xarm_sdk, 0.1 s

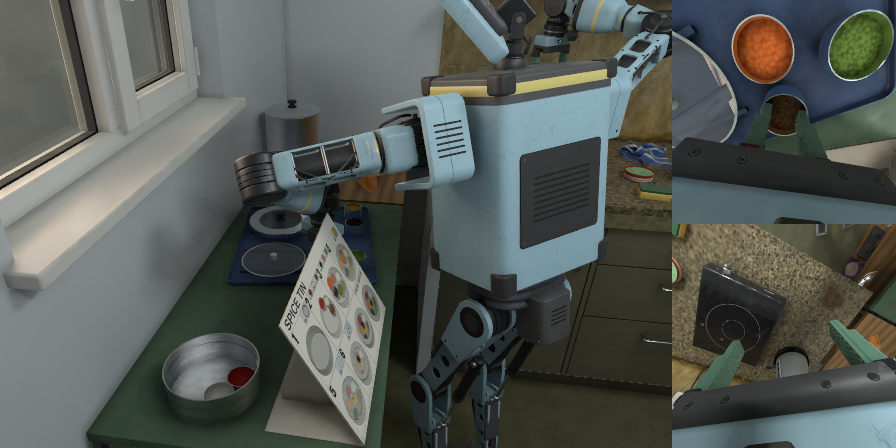R 354 -507 455, 0 0 -100, 0 100 0, 110. L 288 340 51, -1 0 -100, -92 -40 1, 31. Base. Camera -797 912 832, 77 -43 -48, -49 -87 0
right.set_servo_cartesian([353.7, -507.1, 454.9, 180.0, 0.0, 179.8])
right.set_gripper_position(850)
left.set_servo_cartesian([287.8, 340.0, 51.4, 179.6, 0.4, -66.3])
left.set_gripper_position(241)
base.move(0.0, 0.0, 0.0)

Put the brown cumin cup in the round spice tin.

right.set_servo_cartesian([353.7, -507.2, 454.8, 180.0, 0.0, 179.8])
left.set_servo_cartesian([287.8, 340.0, 52.4, 179.6, 0.4, -66.8])
left.set_gripper_position(327)
base.move(-0.1, 0.1, 0.0)
